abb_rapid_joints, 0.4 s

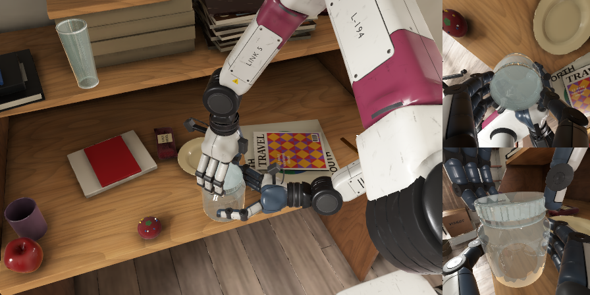R joints 59 -12 59 50 -83 35 68, 501 301 730, 43 90 -10, 90 -43 0, 94, tips 0 -58 145, 23 54 147, 0 54 147, -23 54 147. L joints 125 -13 -22 106 62 -28 70, 502 306 801, 0 1 -100, 62 -79 -1, 80, tips 0 49 145, 23 -44 147, 0 -49 147, -23 -42 147. Torso joints 191. Camera -54 497 1477, 67 -22 -71, -32 -95 -1
T_ROB_R: MoveAbsJ [58.8,-12.2,59.1,50.2,-82.8,34.8,68.3], vmax, fine, tool0;
T_ROB_R: g_MoveTo 93.9;
T_ROB_R: Set_thumb [0.0,-57.8,144.9];
T_ROB_R: Set_index [23.0,53.8,146.8];
T_ROB_R: Set_middle [0.0,53.8,146.8];
T_ROB_R: Set_ring [-23.0,53.8,146.9];
T_ROB_L: MoveAbsJ [124.8,-12.6,-22.0,105.8,61.7,-28.5,69.9], vmax, fine, tool0;
T_ROB_L: g_MoveTo 80.4;
T_ROB_L: Set_thumb [0.0,49.2,144.9];
T_ROB_L: Set_index [23.0,-44.0,146.5];
T_ROB_L: Set_middle [0.0,-49.0,146.6];
T_ROB_L: Set_ring [-23.0,-42.4,146.6];
Set_torso [191.5];

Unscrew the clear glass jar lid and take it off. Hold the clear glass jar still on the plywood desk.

T_ROB_R: MoveAbsJ [58.4,-12.4,58.9,49.6,-83.0,34.9,68.7], vmax, fine, tool0;
T_ROB_R: g_MoveTo 79.4;
T_ROB_R: Set_thumb [0.0,-17.5,140.7];
T_ROB_R: Set_index [23.0,31.6,146.0];
T_ROB_R: Set_middle [0.0,31.6,146.0];
T_ROB_R: Set_ring [-23.0,32.6,146.2];
T_ROB_L: MoveAbsJ [124.4,-12.5,-22.2,105.4,62.4,-28.7,117.9], vmax, fine, tool0;
T_ROB_L: g_MoveTo 65.7;
T_ROB_L: Set_thumb [0.0,8.9,136.1];
T_ROB_L: Set_index [23.0,-21.0,143.5];
T_ROB_L: Set_middle [0.0,-25.9,144.6];
T_ROB_L: Set_ring [-23.0,-20.4,143.5];
Set_torso [192.7];
